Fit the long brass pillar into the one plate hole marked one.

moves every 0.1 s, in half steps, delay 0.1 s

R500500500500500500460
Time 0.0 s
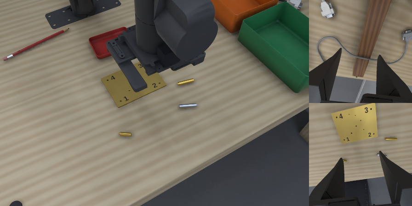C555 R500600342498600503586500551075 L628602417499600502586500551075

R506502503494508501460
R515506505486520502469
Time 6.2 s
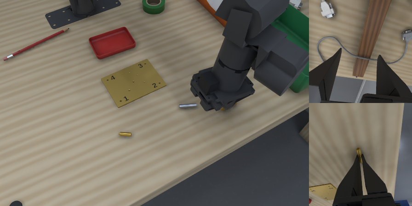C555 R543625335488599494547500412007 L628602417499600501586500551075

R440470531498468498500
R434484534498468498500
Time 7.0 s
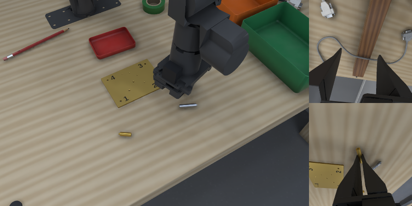C555 R523625346492599490579501439007 L628602417499600501586500551075

hold
R496506499500500500522
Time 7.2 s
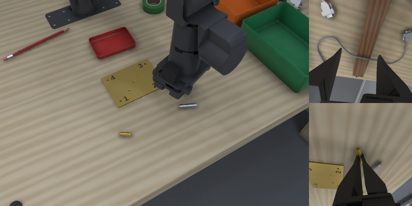C555 R523625346492599489580500440007 L628602417499600502586500551075

hold
R498506498
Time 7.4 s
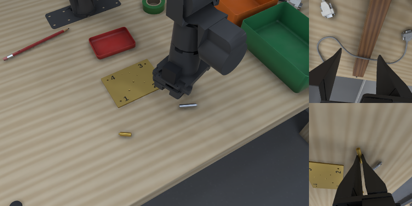C555 R523625346492599490580501440015 L628602417499600501586500551075

hold
R508506489492502497500
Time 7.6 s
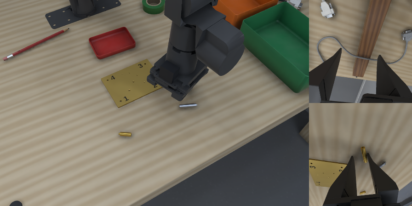C555 R521625347490599492580503441029 L628602417499600501586500551075

R510500489483502505500
R508496489473500514500
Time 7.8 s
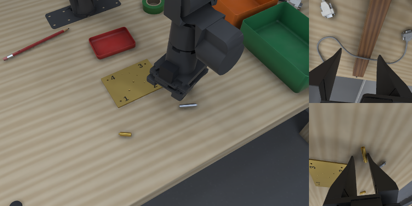C555 R522625347491599491581502441029 L628602417499600501586500551075

R510492491466500521500
R511490494462500520500
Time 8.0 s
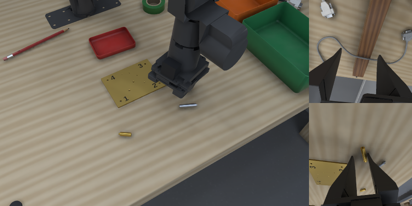C555 R522625347488598487580502441029 L628602417499600501586500551075

R511488498462498520500
R510490500464498521500
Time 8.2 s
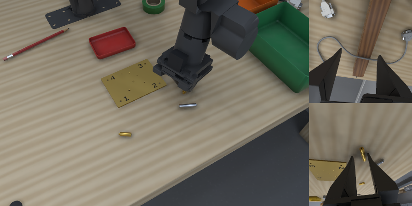C555 R522625347480595477580503441029 L628602417499600502586500551075

R510492502466498521500
R507496505468498523500
